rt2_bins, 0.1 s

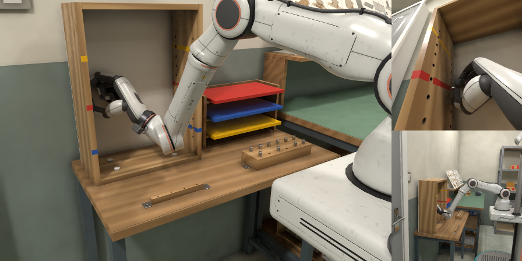R 819 344 233, 65 75 -11, 39 -21 90, 0, tips 23 54 154, 26 80 157, 10 64 89, -14 61 80, -31 59 73. Base. Camera -182 561 480, 80 -49 -35, -52 -85 0

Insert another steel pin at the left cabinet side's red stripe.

0 128 129 128 128 128 128 255 129 133 125 129 123 125 128 128 128 128 128 128 128 128 128 128 128 128
